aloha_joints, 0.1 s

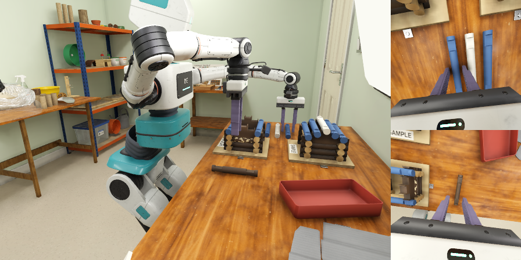R joints 130 48 -112 113 -62 88 -118, 389 -207 158, -1 0 -100, -3 -100 0, 40. L joints 99 36 -108 62 102 -82 -68, 590 304 20, 0 0 -100, -100 3 0, 40. Torso joints 216. Base. Camera 489 -1011 404, -28 92 -29, 96 28 -2
[1.725, 0.631, -1.880, 1.085, 1.786, -1.435, -1.182, 0.31, 2.271, 0.834, -1.958, 1.978, -1.089, 1.539, -2.064, 0.31, 0.216, 0.000, 0.000, 0.000]

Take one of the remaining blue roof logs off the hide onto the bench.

[1.775, 0.627, -1.909, 1.086, 1.820, -1.455, -1.185, 0.31, 2.273, 0.835, -1.957, 1.978, -1.087, 1.541, -2.064, 0.31, 0.215, 0.000, 0.000, 0.000]
